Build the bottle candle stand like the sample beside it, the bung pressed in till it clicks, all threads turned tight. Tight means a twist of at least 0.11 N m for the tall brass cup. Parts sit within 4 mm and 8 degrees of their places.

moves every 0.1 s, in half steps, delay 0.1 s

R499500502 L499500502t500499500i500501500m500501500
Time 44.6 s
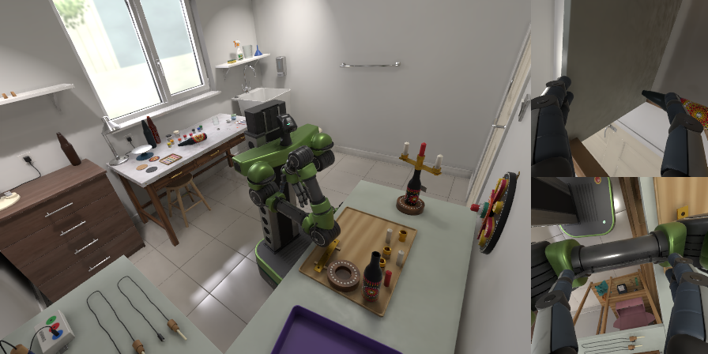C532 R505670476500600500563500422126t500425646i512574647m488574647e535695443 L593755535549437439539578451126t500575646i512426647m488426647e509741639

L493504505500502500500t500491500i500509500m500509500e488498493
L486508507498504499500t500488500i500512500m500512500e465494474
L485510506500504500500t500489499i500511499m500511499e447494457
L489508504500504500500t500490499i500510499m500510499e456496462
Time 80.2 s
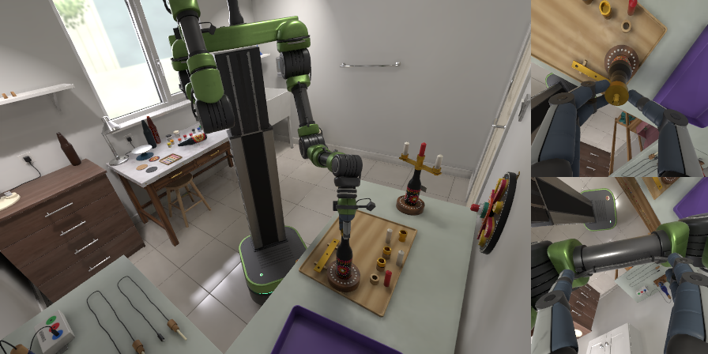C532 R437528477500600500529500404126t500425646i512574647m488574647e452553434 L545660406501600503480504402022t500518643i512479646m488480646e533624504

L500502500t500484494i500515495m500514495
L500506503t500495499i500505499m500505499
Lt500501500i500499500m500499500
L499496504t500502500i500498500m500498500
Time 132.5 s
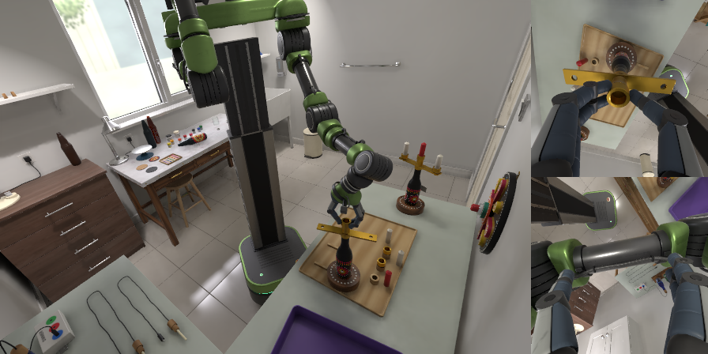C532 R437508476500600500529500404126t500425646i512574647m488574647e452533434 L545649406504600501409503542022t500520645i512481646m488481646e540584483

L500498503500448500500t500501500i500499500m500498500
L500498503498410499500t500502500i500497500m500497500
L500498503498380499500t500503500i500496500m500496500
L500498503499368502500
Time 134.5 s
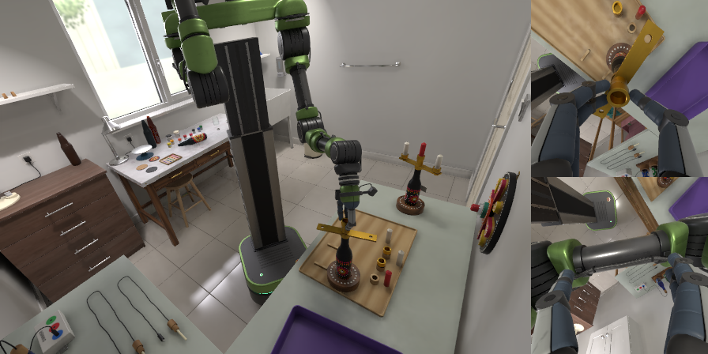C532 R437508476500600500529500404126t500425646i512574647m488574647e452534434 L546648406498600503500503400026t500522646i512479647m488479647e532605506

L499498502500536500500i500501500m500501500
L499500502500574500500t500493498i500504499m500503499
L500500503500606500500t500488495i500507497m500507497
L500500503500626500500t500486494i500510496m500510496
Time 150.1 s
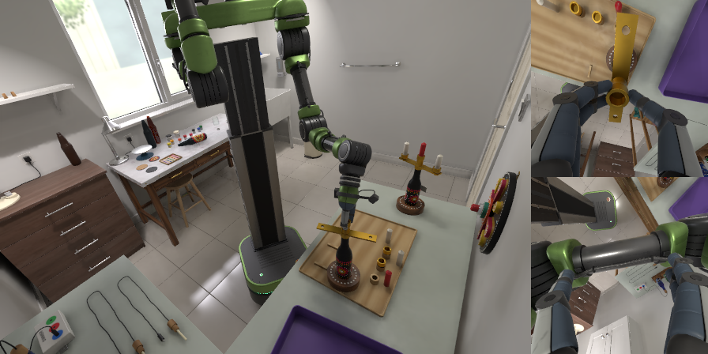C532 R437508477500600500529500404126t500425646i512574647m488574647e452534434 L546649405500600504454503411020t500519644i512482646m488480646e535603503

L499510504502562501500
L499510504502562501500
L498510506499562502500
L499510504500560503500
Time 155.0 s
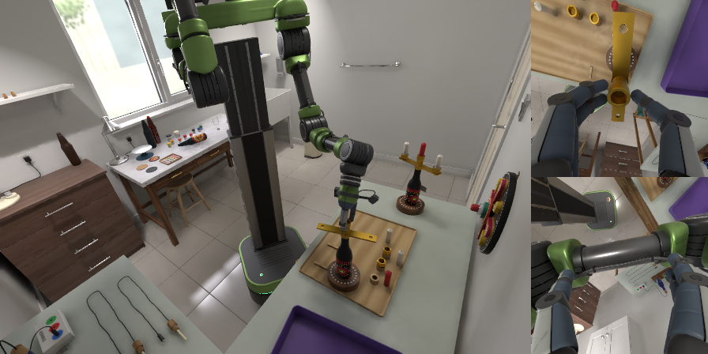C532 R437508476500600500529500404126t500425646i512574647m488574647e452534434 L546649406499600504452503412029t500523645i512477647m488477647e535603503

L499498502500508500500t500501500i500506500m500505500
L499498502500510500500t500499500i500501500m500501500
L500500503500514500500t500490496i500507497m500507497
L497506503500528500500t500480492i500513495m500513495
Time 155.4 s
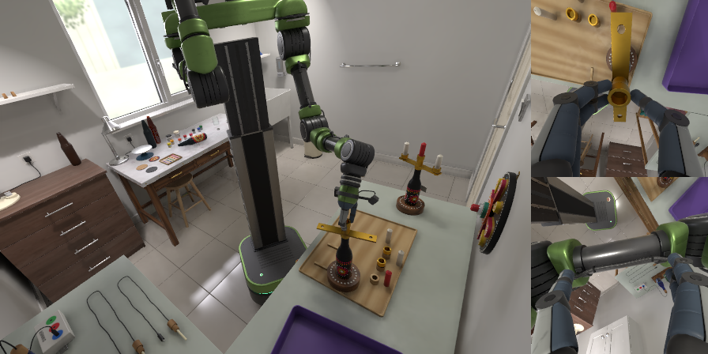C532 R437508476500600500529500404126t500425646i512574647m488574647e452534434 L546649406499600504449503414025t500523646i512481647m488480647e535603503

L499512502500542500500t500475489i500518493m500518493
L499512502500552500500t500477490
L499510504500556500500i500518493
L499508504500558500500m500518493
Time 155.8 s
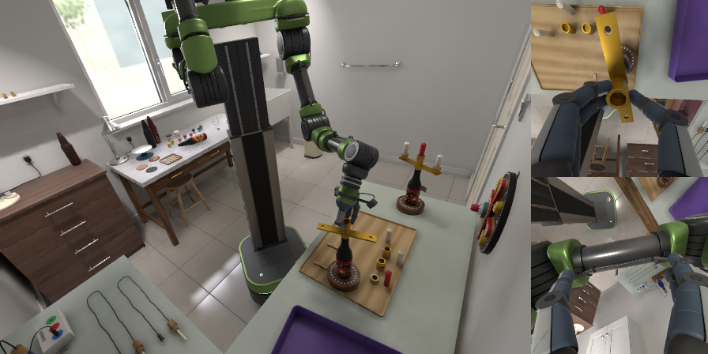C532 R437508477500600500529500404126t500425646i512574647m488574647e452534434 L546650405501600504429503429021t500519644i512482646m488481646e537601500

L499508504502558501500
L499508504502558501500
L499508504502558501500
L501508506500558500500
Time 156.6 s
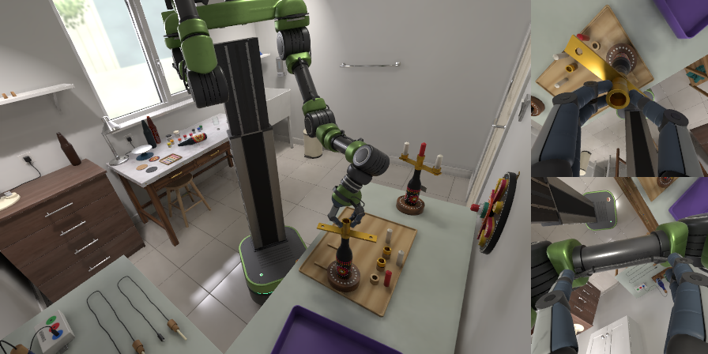C532 R437508477500600500529500404126t500425646i512574647m488574647e452534434 L545650406503600502401503489021t500519644i512482646m488481646e540593491

L501508506500558500500
L501508506500558500500
L501508506501558498500
L501508506503558500500
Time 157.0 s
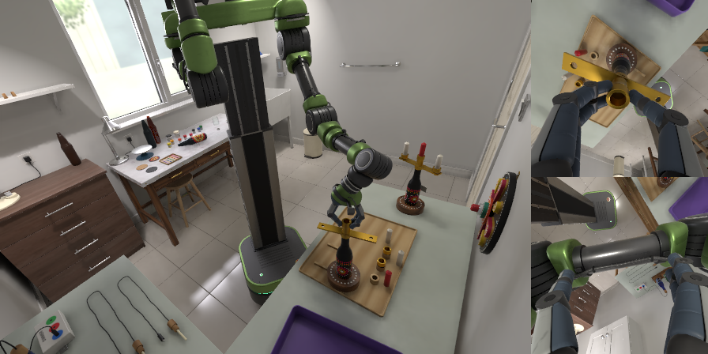C532 R437508477500600500529500404126t500425646i512574647m488574647e452534434 L546650406503600501402503521020t500519644i512482646m488481646e540588486

L499508504503554500500
L501508506502540501500
hold
L501508506
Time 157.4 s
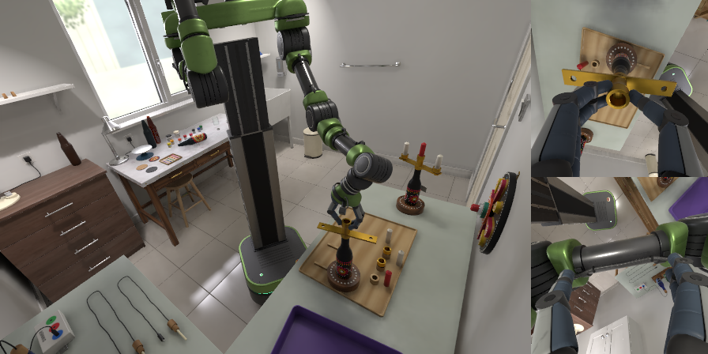C532 R437508477500600500529500404126t500425646i512574647m488574647e452534434 L545650406504600501411503546020t500519644i512482646m488481646e540583481

hold
L500498503500500500500
hold
hold
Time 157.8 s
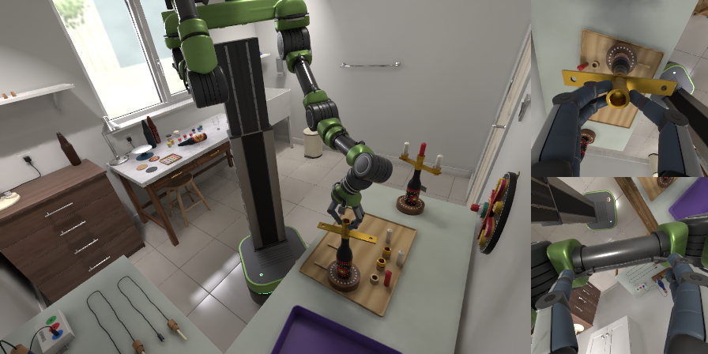C532 R437508477500600500529500404126t500425646i512574647m488574647e452534434 L545650406503600500413503549021t500519644i512482646m488481646e540582481

hold
hold
L501498506500498500500t500482493i500515494m500515494
L502494507498496499500t500492498i500506498m500507498
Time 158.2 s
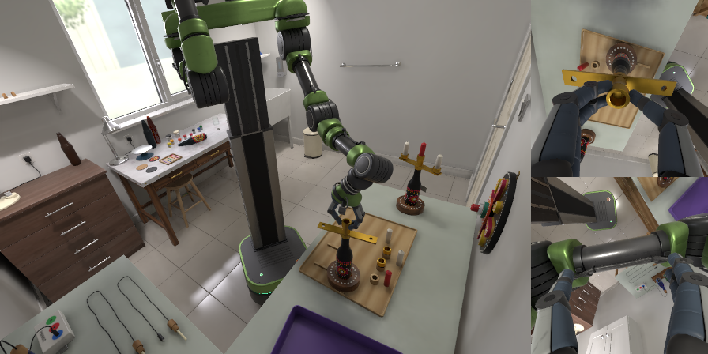C532 R437508476500600500529500404126t500425646i512574647m488574647e452534434 L546649405503600500413503549021t500519644i512482646m488481646e540583481

L502494507498490499500t500501500i500499500m500499500
L502494504500482500500t500502500i500498500m500498500
L500496503500464500500t500502500i500498500m500497500
L500496503500442500500t500502500i500498500
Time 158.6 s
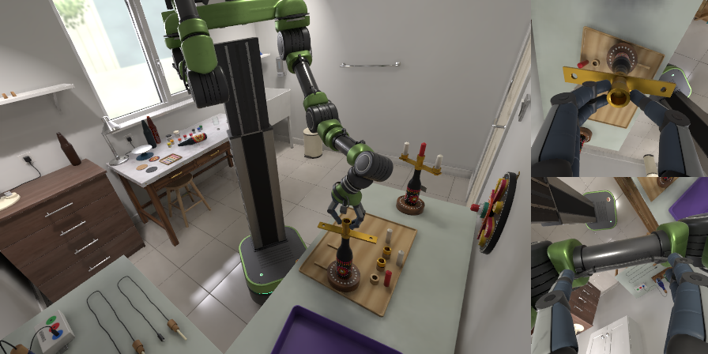C532 R437508476500600500529500404126t500425646i512574647m488574647e452533434 L546649406504600500410503543026t500522645i512480646m488479646e540584483

L499498504500428500500
L499498504500426500500t500501499
L500498503500446500500t500500499
L499498502
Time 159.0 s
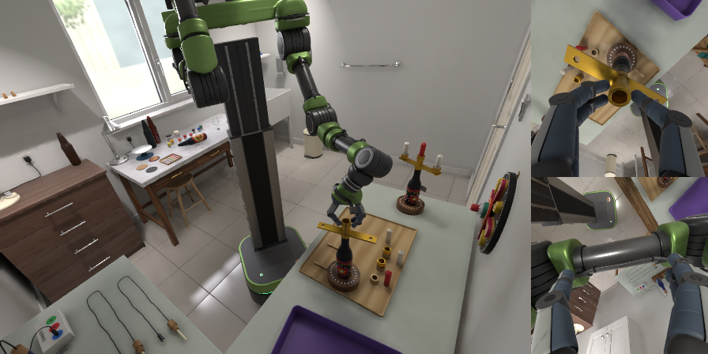C532 R437508476500600500529500404126t500425646i512574647m488574647e452533434 L546649406504600502401503510029t500524645i512478646m488477646e540590488

Lt500499500
hold
hold
hold
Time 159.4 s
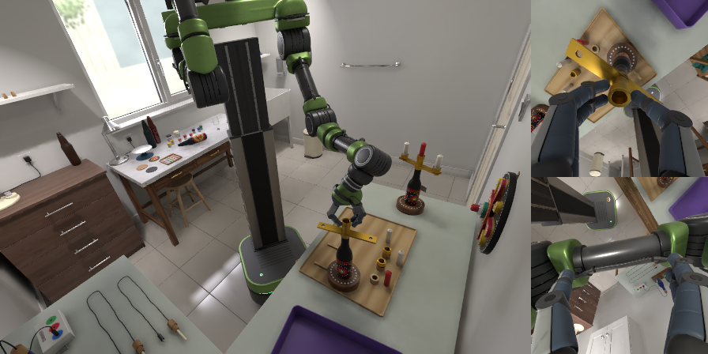C532 R437508476500600500529500404126t500425646i512574647m488574647e452534434 L546649406503600502400503497029t500524644i512478646m488477646e540591489

Lt500495501i500505500m500504500
L499498504500504500500t500493501
L500498503500506500500t500503501m500504500
L500500503500508500500t500501500i500501500m500501500
L500500503500510500500t500490496i500507497m500506498
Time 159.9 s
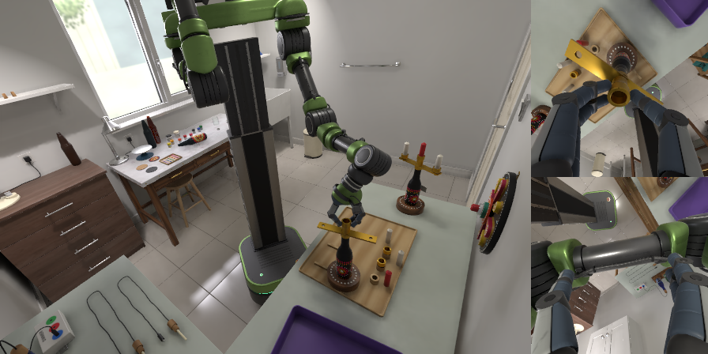C532 R437508476500600500529500404126t500425646i512574647m488574647e452534434 L546649406503600502400503499026t500524646i512481647m488480647e540591489

L500500503500516500500t500479492i500513495m500513495
L500506503498530499500t500475489i500518493m500517493
L499512504498544499500t500477490
L499512504500554500500m500517494
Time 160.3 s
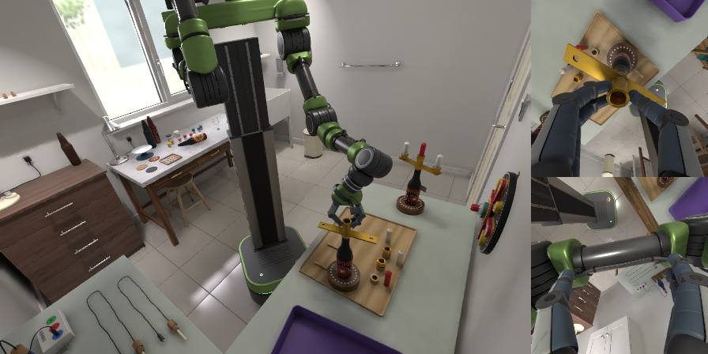C532 R437508476500600500529500404126t500425646i512574647m488574647e452534434 L546649406504600502401504511021t500520644i512482646m488481646e540590488

L498510506502556501500t500479491i500518493
L501510506502542501500
hold
hold
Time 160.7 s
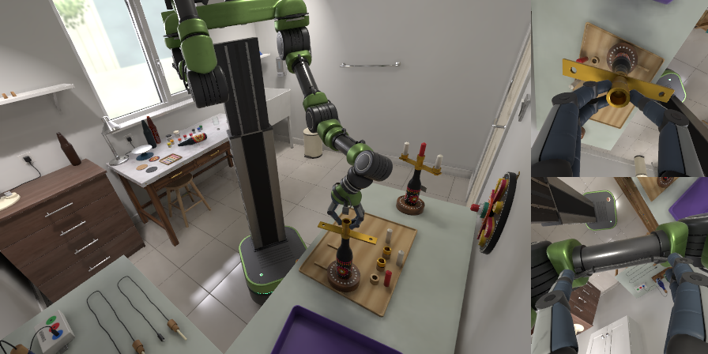C532 R437508477500600500529500404126t500425646i512574647m488574647e452534434 L546650406504600500407504536020t500519644i512481646m488482645e540585483

hold
hold
L499500504500498500500t500484494i500514495m500512496
L499494504500496500500t500494498i500505499m500504499
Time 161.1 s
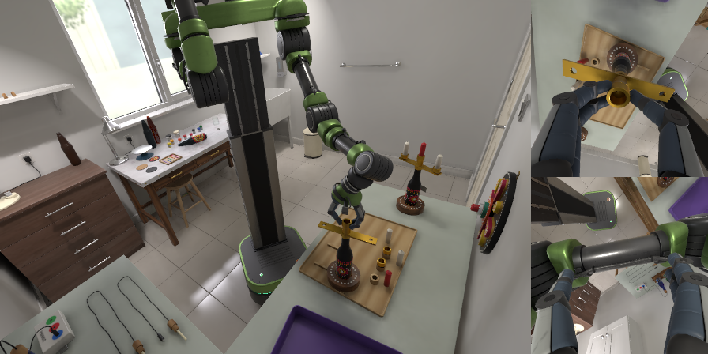C532 R437508477500600500529500404126t500425646i512574647m488574647e452534434 L546650406504600500408504539020t500520644i512482646m488482645e540585483

L499494504500492500500t500501500i500499500m500499500
L500494503500482500500t500502500i500498500m500498500
L500496503500456500500t500502500i500497500m500497500
L499496504500430500500
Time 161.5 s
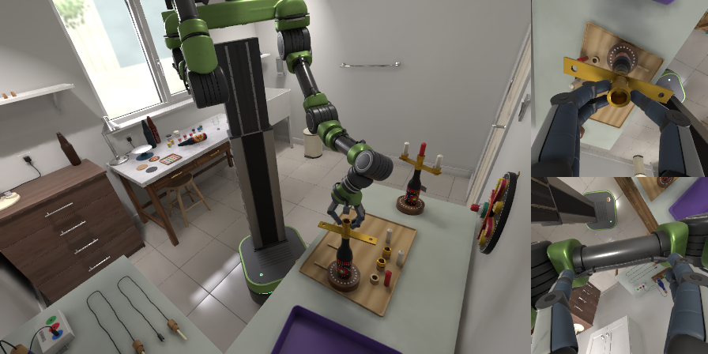C532 R437508476500600501529501404126t500425646i512574647m488574647e452534434 L546649406504600501406504533026t500523644i512479646m488480645e540586484

L499496504500410500500
L497498503499408502500
L499498502499432502500
Lt500500499
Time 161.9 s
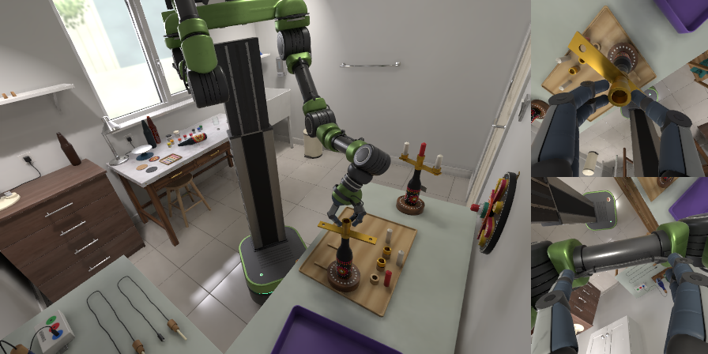C532 R437508477500600500529500404126t500425646i512574647m488574647e452533434 L546649406503600503401504485028t500524644i512478647m488479645e540593490

hold
hold
hold
Lt500499500
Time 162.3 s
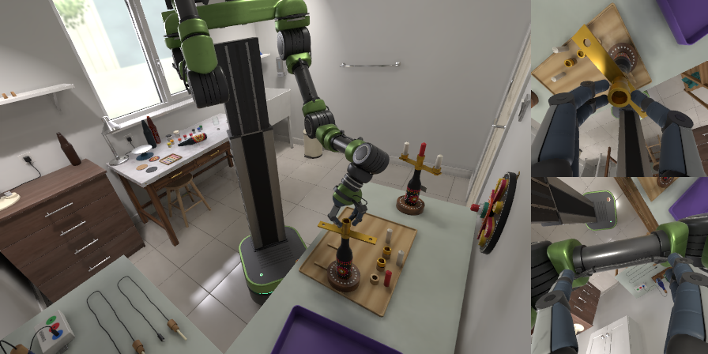C532 R437508476500600500529500404126t500425646i512574647m488574647e452534434 L546649406503600503403503475029t500524644i512478647m488479645e539595493

Lt500495502i500505500m500502501
L500498503500502500500t500493502
L500498503500504500500t500504501i500505500m500503501
L500500503500508500500t500500499i500501500m500501500
L500500503500510500500t500490496i500507497m500506497
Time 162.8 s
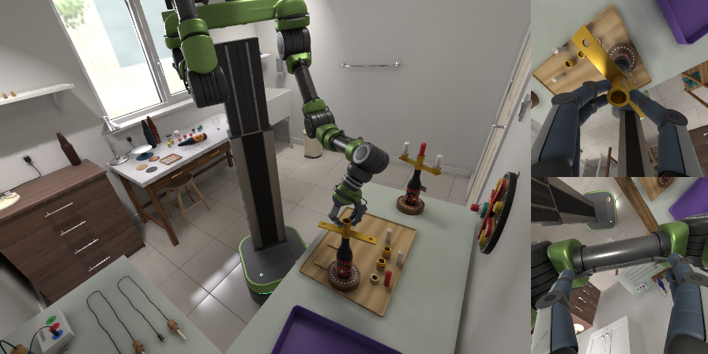C532 R437508476500600500529500404126t500425646i512574647m488574647e452534434 L546649406503600503403503476025t500522646i512480647m488479647e539595493

L500500503500512500500t500479492i500512495m500513495
L497504503500520500500t500475489i500517493m500517493
L497512503500532500500t500477491
L499516504500544500500t500479491i500517493
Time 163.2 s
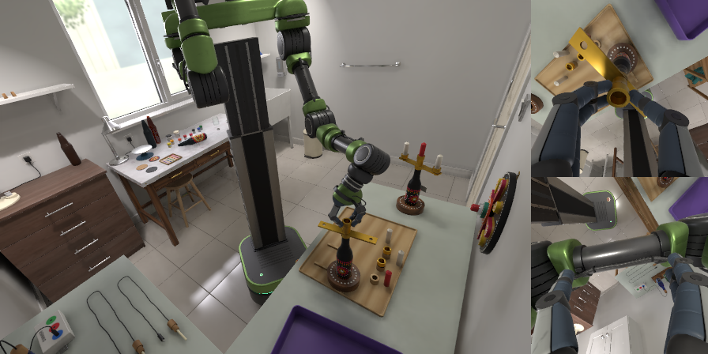C532 R437508476500600500529500404126t500425646i512574647m488574647e452534434 L546649406503600503402503482022t500520644i512482646m488481646e540594492

L499514504500552500500m500517494
L501512506500554500500
L502512504500554500500
L502512504502546501500
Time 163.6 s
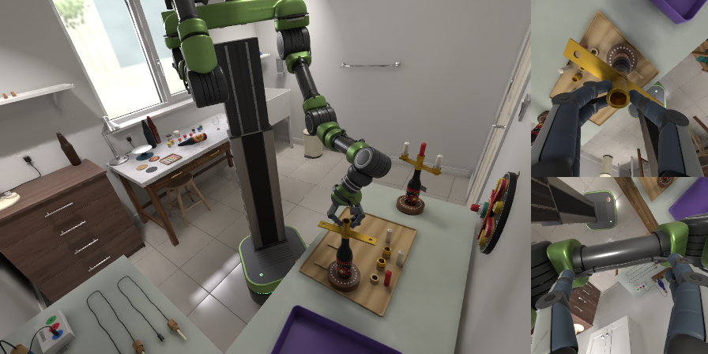C532 R437508477500600500529500404126t500425646i512574647m488574647e452534434 L546650406504600501401504510020t500519644i512482646m488482645e540589487

Lm500515495
hold
hold
hold
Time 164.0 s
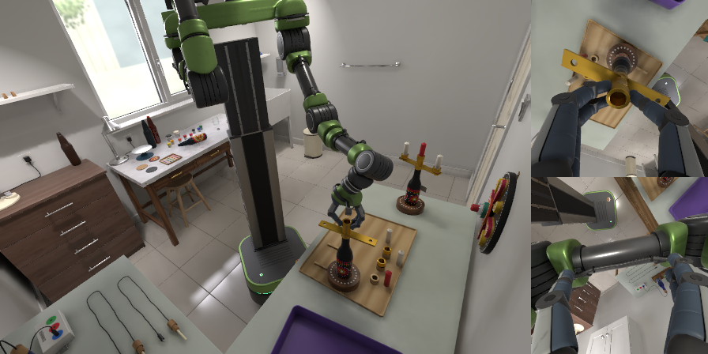C532 R437508476500600500529500404126t500425646i512574647m488574647e452534434 L546650406504600501404503529020t500519644i512481646m488483645e540586484

L499498504t500484494i500514495m500511497
L499490504t500494498i500505499m500504499
L499488504500502500500t500501500i500499500m500499500
L500488503500500500500t500502500i500498500m500498500
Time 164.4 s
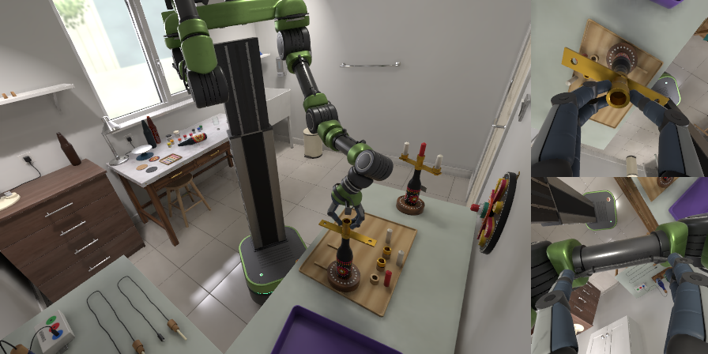C532 R437508477500600500529500404126t500425646i512574647m488574647e452534434 L546650406504600501404503529021t500520644i512481646m488482645e540586484

L499486504500486500500t500502500i500497500m500497500
L499484504500472500500t500503500i500496500m500497500
L499474504500472500500t500506500i500494500m500494500
L500462503500482500500t500507501m500494501
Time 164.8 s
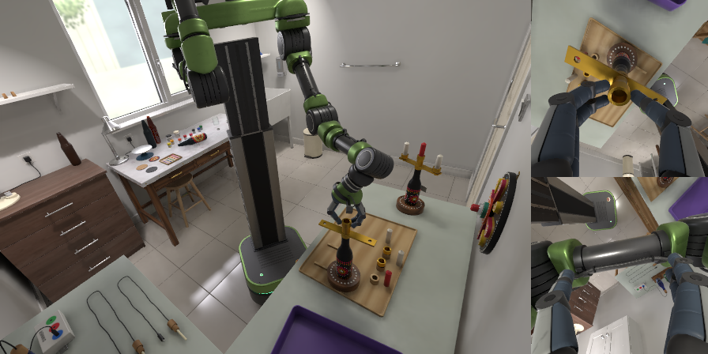C532 R437508476500600500529500404126t500425646i512574647m488574647e452533434 L546648406503600501403503523028t500524644i512478646m488479645e540588486

L501448498500484500500t500504501i500496500m500495501
L508440494500476500500t500501501
L521436481499466502500
L535440469499458502500
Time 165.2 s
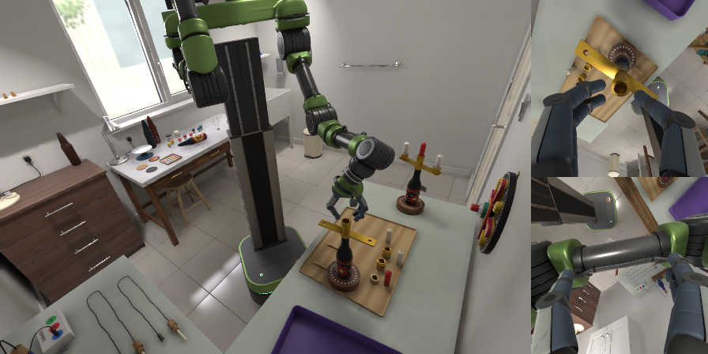C532 R437508476500600500529500404126t500425646i512574647m488574647e452534434 L546641405503600502401503511039t500529645i512473646m488473646e540589487

L552458462499456502500
L563484461499454502500
L571510470499452502500
L572532484497452500500
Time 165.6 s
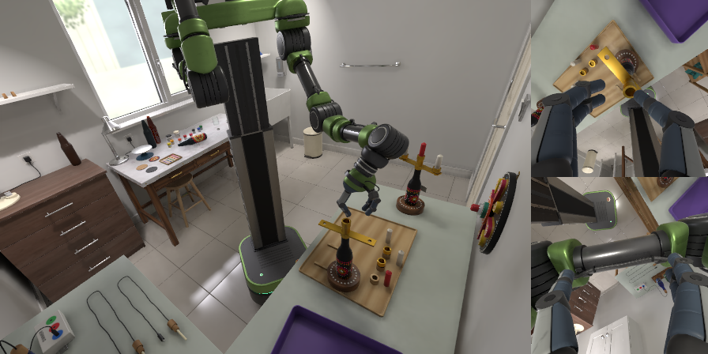C532 R437508476500600500529500404126t500425646i512574647m488574647e452534434 L552633400502600502401502489039t500529645i512472646m488473646e545584484

L570548503497452500500
L566556518497452500500
L564562532497452500500
L562566541497452500500
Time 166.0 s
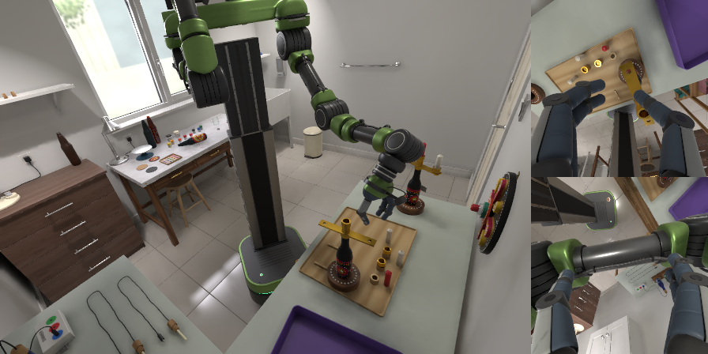C532 R437508476500600500529500404126t500425646i512574647m488574647e452533434 L565639397501600502408501462039t500529645i512472646m488473646e550584485

L562566548498454499500
L561564552498454499500
L554558554498458499500
L548552552497462500500
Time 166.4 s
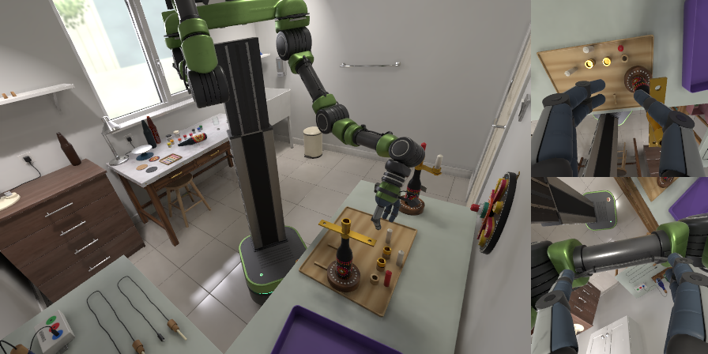C532 R437508476500600500529500404126t500425646i512574647m488574647e452533434 L577651405500600501424501435039t500529645i512472646m488473646e552592494

L535542542497470500500
L524532530500478500500
L512518517500488500500
L504508508
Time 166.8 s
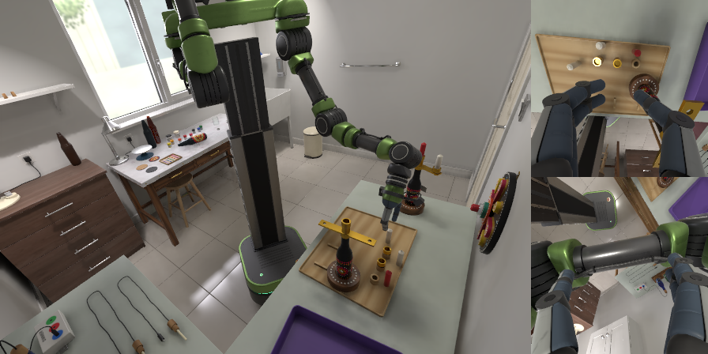C532 R437508477500600500529500404126t500425646i512574647m488574647e452534434 L584659412499600500438500422039t500529645i512472646m488473646e553597502

L499502504
hold
hold
hold
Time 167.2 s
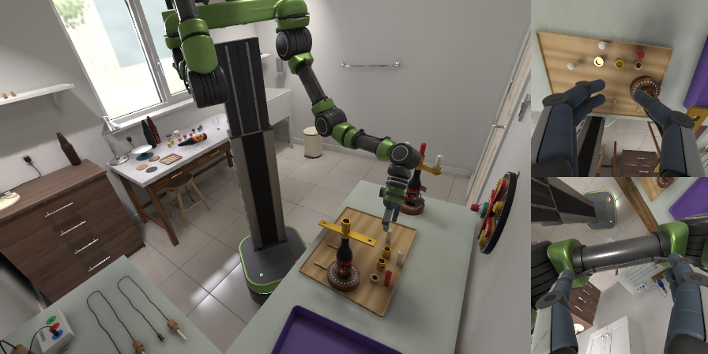C532 R437508476500600500529500404126t500425646i512574647m488574647e452534434 L585661413499600500439500420039t500529645i512472646m488473646e553598502

hold
hold
L497496500
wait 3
R497500503
R497506503e500510500 L497504503e501502496
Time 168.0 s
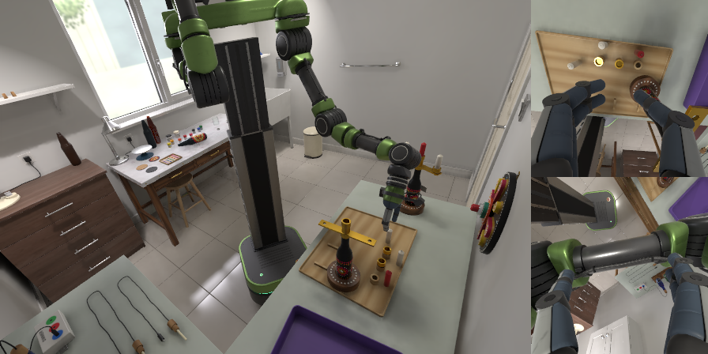C532 R437508476500600500529500404126t500425646i512574647m488574647e452534434 L584661413499600500439500420039t500529645i512472646m488473646e553598502

R497516503e500522500 L497514503e501514496
R497530503e500536500 L497530503e501528496
R499544502e500548500 L499544502e501540496
R499556502e499562502 L499556502e502548494
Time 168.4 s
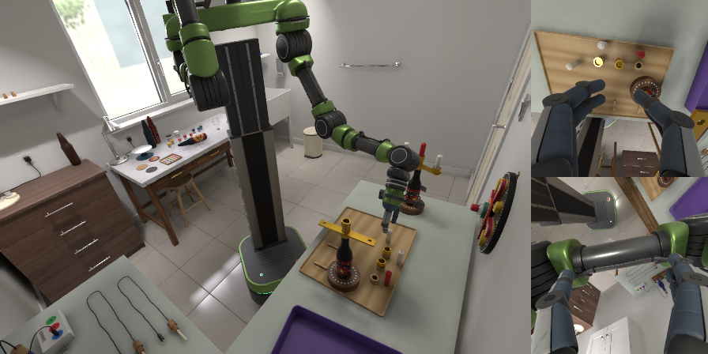C532 R437512477500600500529500404126t500425646i512574647m488574647e452536434 L584664413500600500439500420039t500529645i512472646m488473646e553600502

R499564502e499570502 L499562502e502550494
R497564503e499570502 L499562502e502550494
R497560503e499564502 L499558502e501550496
R497556503e499560502 L499554502e501552496
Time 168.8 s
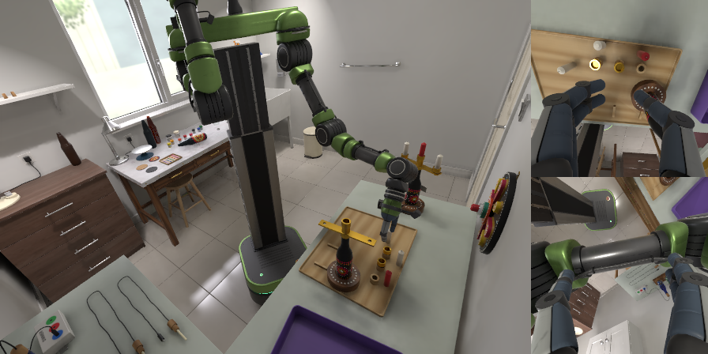C532 R437522476500600500529500404126t500425646i512574647m488574647e452546435 L584675413499600500439500420039t500529645i512472646m488473646e553609502

R497554503e500558500 L499552502e501552496
R497554503e500558500 L499550502e501552496
R497554503e500558500 L499550502e501552496
R497556503e499560502 L499554502e501552496
